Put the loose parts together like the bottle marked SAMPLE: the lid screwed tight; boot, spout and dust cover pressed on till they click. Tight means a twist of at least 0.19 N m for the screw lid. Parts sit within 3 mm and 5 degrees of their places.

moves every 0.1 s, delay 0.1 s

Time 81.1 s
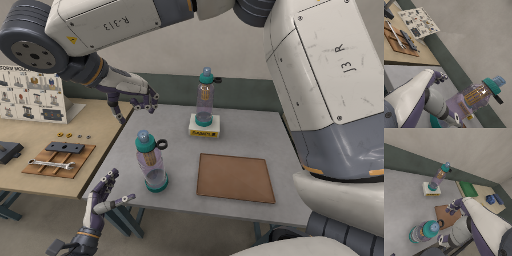C544 R461565337499600500577501564060t515509625i523585625m506585625r490540566l479540559e522498323 L441623318571496570570502429096t515512623i521395624m504394626r487393621l472396602e414627186 E475544

done
